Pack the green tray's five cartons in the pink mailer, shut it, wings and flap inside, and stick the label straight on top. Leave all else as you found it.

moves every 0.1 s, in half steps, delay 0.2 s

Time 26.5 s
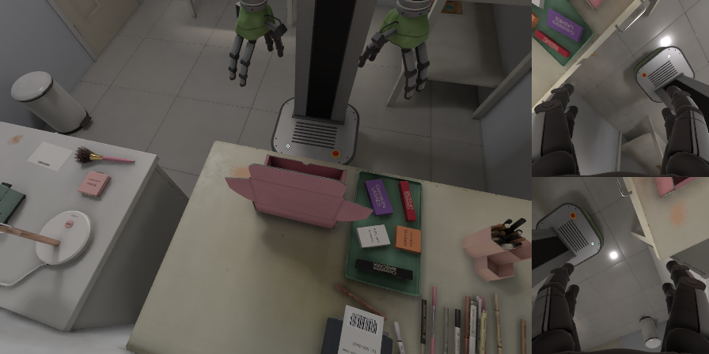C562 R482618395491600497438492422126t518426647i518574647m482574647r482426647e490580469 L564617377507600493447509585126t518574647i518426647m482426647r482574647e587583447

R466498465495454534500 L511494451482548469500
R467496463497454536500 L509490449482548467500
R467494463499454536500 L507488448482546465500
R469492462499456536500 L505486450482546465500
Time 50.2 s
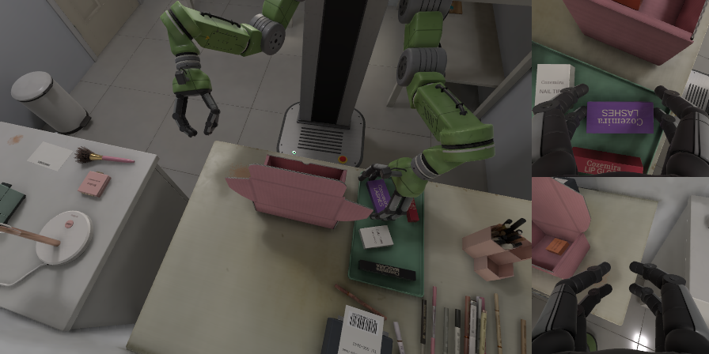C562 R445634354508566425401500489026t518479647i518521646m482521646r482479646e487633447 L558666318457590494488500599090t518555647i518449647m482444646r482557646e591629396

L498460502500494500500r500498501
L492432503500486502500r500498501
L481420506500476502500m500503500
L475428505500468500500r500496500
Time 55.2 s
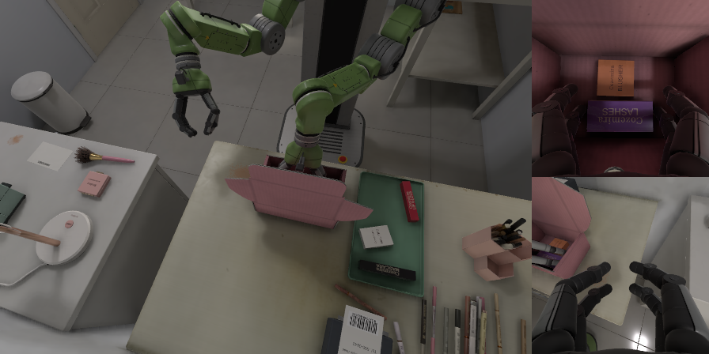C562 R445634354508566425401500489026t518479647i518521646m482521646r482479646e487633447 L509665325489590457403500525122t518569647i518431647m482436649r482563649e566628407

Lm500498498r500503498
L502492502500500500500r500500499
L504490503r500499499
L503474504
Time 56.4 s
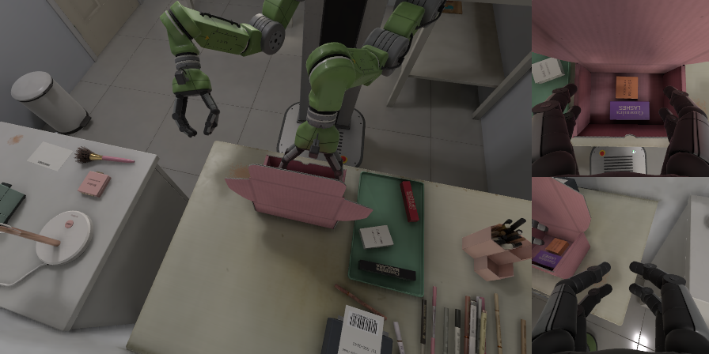C562 R444634354508566425401500489026t518479647i518521646m482521646r482479646e487633447 L515640321488590458403499526123t518569647i518430647m482430647r482569647e566620402

L576456476
L585470481
L595484482
L601498481498500500500
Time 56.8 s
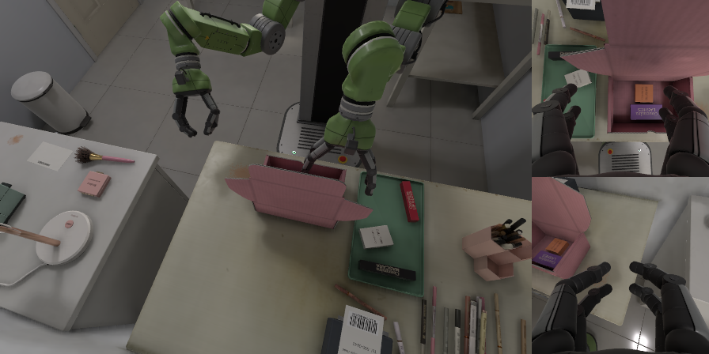C562 R445634354508566425401500489026t518479647i518521646m482521646r482479646e487633447 L530629315488589457403499526123t518569647i518430647m482430647r482569647e570615398

L604510480496498501500
L602520473
L599530467
L586536457498498500500
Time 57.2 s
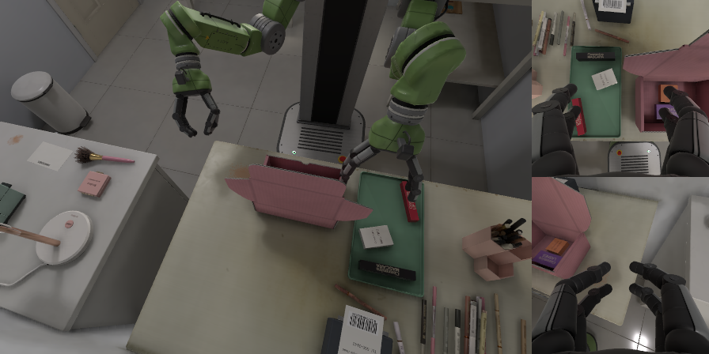C562 R445634354508566425401500489026t518479647i518521646m482521646r482479646e487633447 L551630310487588455403499525123t518569647i518430647m482430647r482569647e579617398

L576542448496498499500
L556542441
L538540439496498499500
L520536438
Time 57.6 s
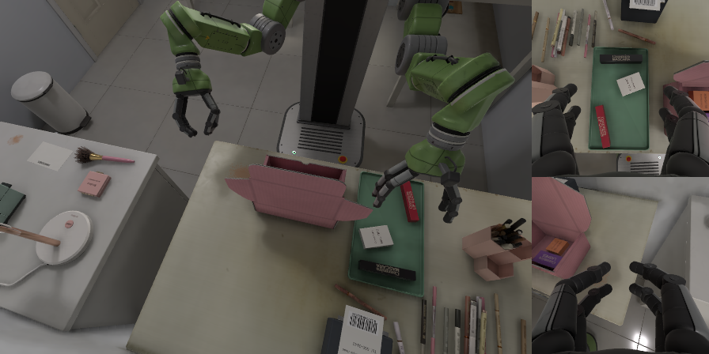C562 R445634354508566425401500489026t518479647i518521646m482521646r482479646e487633447 L568638300487588454403499525123t518569647i518430647m482430647r482569647e587620396

L504536438
L486532440496500499500
L469530441
L455528446496498499500
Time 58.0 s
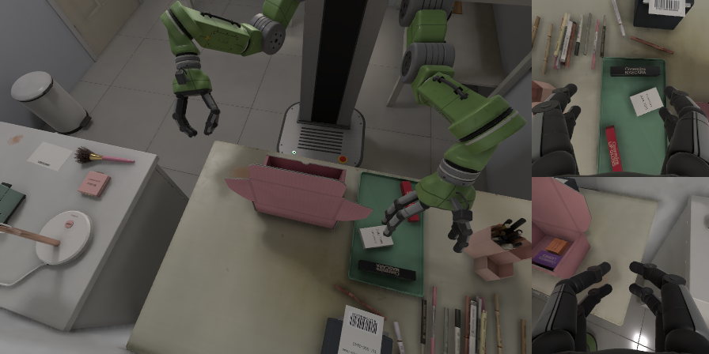C562 R445634354508566425401500489026t518479647i518521646m482521646r482479646e487633447 L572646287488588454403499524123t518569647i518430647m482430647r482569647e588619388

L442526452
L442524464
L451520475496500499500
L467514488
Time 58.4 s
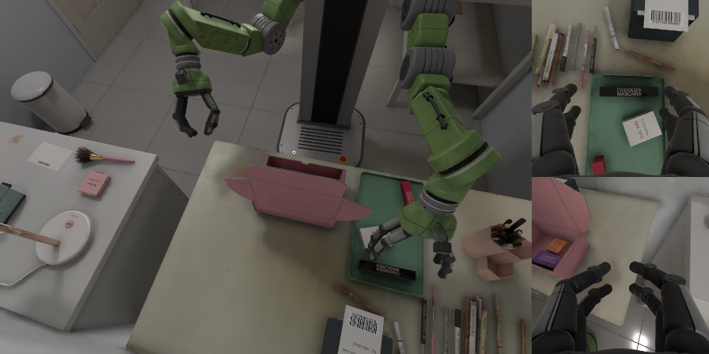C562 R445634354508566425401500489026t518479647i518521646m482521646r482479646e487633447 L563652275488587452403500523123t518569647i518430647m482430647r482569647e584616380

L484506498
hold
hold
hold
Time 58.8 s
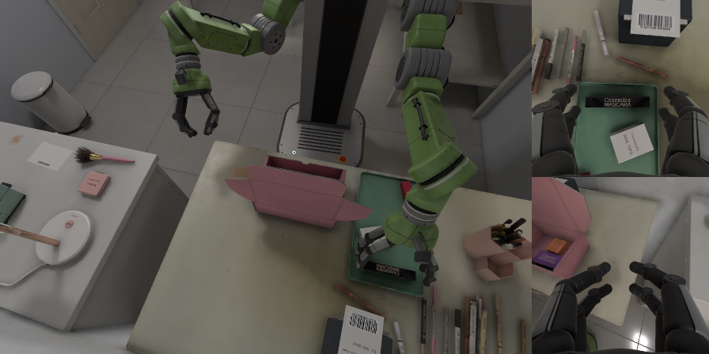C562 R445634354508566425401500489026t518479647i518521646m482521646r482479646e487633447 L557655273489587451403500523123t518569647i518430647m482430647r482569647e581614377

hold
hold
L500500502
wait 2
L500498502
hold
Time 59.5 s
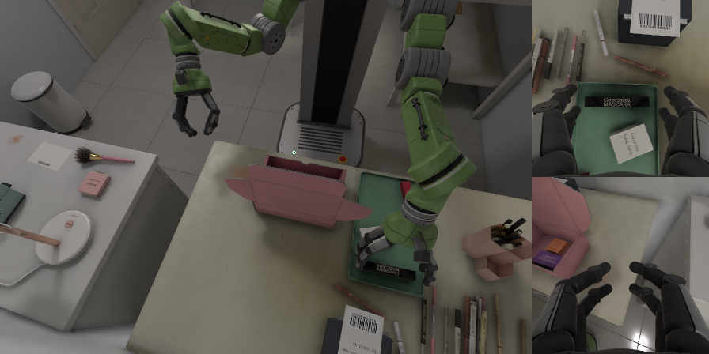C562 R445634354508566425401500489026t518479647i518521646m482521646r482479646e487633447 L557655273489586451403500523123t518569647i518430647m482430647r482569647e581615378

L500500500t500503500i500497500m500497500r500503500
L503512496496498501500t500505500i500496500m500496500r500505500
L505528491492496503500r500504500
L506536489492496503500
L504530488492498501500
L501524490494498501500
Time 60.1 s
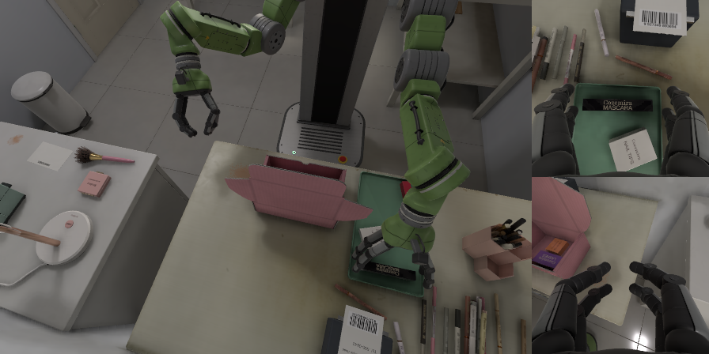C562 R445634354508566425401500489026t518479647i518521646m482521646r482479646e487633447 L558659271489585448402500521126t518574647i518426647m482426647r482574646e581616378

L501520494
hold
hold
hold
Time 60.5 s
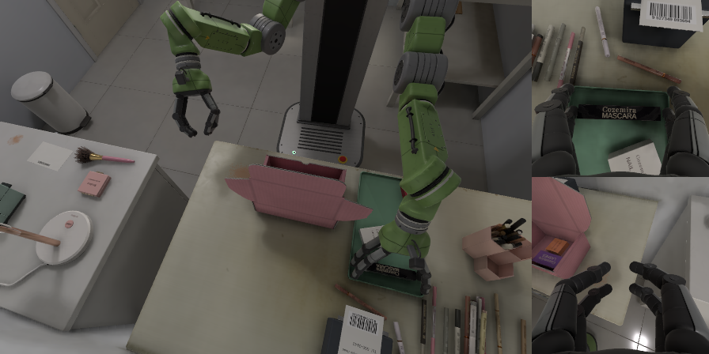C562 R445634354508566425401500489026t518479647i518521646m482521646r482479646e487633447 L558664269488583445402500520126t518574647i518426647m482426647r482575646e581618378

Lt500497500i500503500m500503500r500496501
Lt500495500i500505500m500505500r500494501
Lt500495500
L502502502t500496500i500503500m500504500r500493501
Lt500499500i500501500m500501500r500496501
Lt500497501i500507502m500507502r500490503
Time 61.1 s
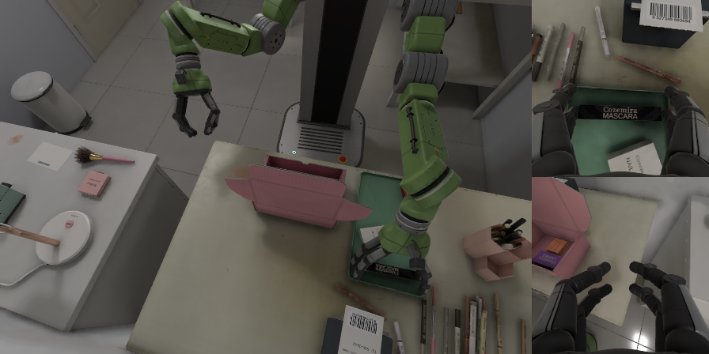C562 R445634354508566425401500489026t518479647i518521646m482521646r482479646e487633447 L557664269488583445402499520123t518570647i518431647m482431647r482574646e581618378

Lt500495501i500510502m500509502r500487504
Lt500495501m500509502
Lt500497501
Lr500488503
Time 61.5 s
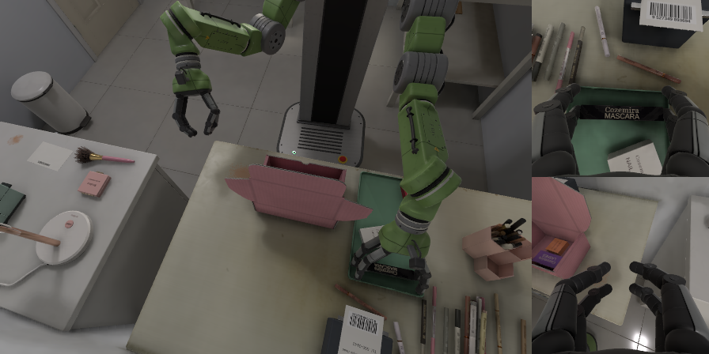C562 R445634354508566425401500489026t518479647i518521646m482521646r482479646e487633447 L558664269488583445402499520113t518566648i518437648m482434648r482571646e581618378

L502496502
L505476505t500504498i500491498m500499499r500495500
L509452509500502500500m500499499
L518438519r500496500
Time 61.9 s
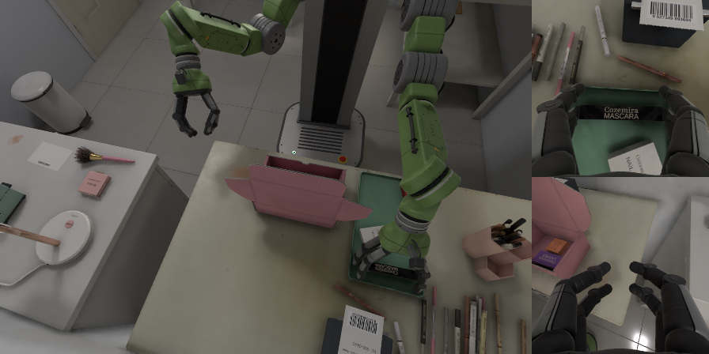C562 R445634354508566425401500489026t518479647i518521646m482521646r482479646e487633447 L558664269488583445402500520105t518563649i518442649m482433647r482570646e581618378

L526440530r500496501
L534446545500502500500r500496501
L541450558m500504501r500495502
L543458570502502500500
